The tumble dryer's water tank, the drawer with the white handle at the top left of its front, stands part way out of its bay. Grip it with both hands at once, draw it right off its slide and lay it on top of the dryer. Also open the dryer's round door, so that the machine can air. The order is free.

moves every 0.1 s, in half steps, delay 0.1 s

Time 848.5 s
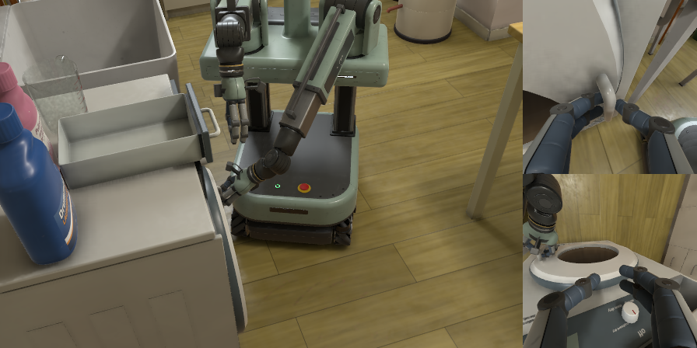C542 R471701507500590456531458415026t500478645i512521646m488521646e472653558 L450785540424564513517500599009t500513645i512491646m488484646e508733550

Lt500495500i500503501m500504500
Lt500501500i500504500m500499500
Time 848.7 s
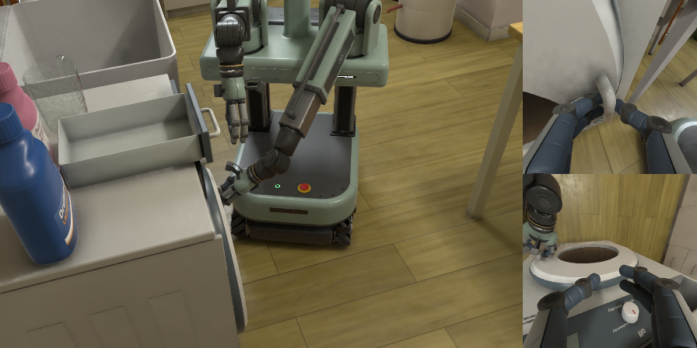C542 R471701507500590456531458415026t500478645i512521646m488521646e472653558 L450785540424564513517500599006t500511646i512493646m488485647e508733550

Lt500490495i500507497m500509497
Lt500481489i500513493m500516493
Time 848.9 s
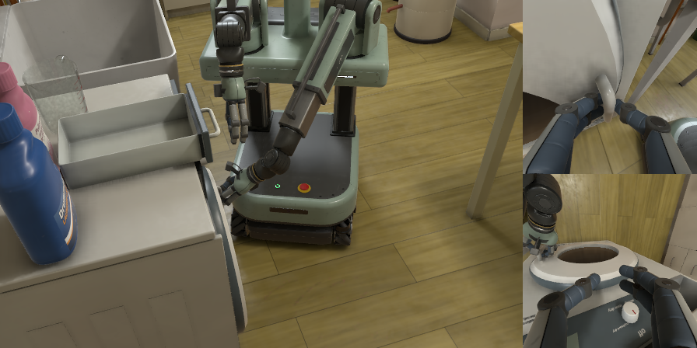C542 R471701507500590456531458415026t500478645i512521646m488521646e472653558 L450785540424564513517500599004t500511645i512495646m488485647e508733550

Lt500482491i500511494m500515494
Lt500481490i500511494m500517493
